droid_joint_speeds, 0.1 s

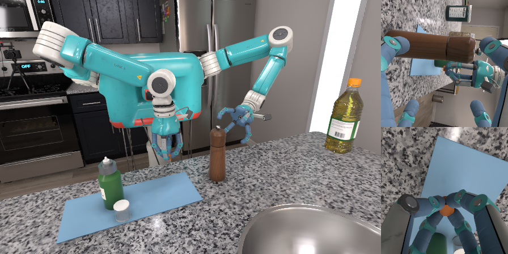R joints 109 28 -101 86 114 -68 92, 456 -28 101, 0 1 -100, 93 -37 0, 9, tips 0 -9 121, 11 0 122, 0 14 123, -11 0 122. L joints 103 81 -140 133 -78 -37 25, 419 201 135, 60 -77 -24, 66 30 68, 98, tips 0 56 123, 56 0 123, 0 -56 123, -56 0 123. Torso joints 486. Base. Camera 1014 -120 410, -89 26 -37, 29 96 -3

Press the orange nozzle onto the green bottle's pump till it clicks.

[0.15, 0.56, -0.10, 0.17, 0.18, -0.13, -0.42, 1.00, 0.000, 0.000, 0.000, 0.000, 0.000, 0.000, 0.000, 0.000, 0.000, 0.000, 0.000, 0.000, 0.02, 0.01, 0.00, 0.01, 0.01, 0.02, 0.00, 0.22, 0.000, 0.000, 0.000, 0.000, 0.000, 0.000, 0.000, 0.000, 0.000, 0.000, 0.000, 0.000, -0.005, 0.000, 0.000, 0.00]
